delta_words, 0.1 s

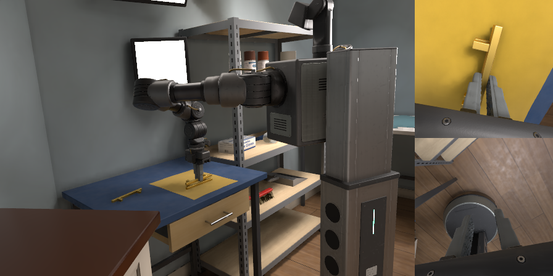R 451 312 1526, 0 100 0, 93 0 38, 32. L -62 422 1278, 0 100 0, 70 -1 -71, 10. Base. Camera 1234, -1 19 98, 100 6 0

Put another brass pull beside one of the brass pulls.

R right 0 L down 7 tipaway 0 open 16 B500500500
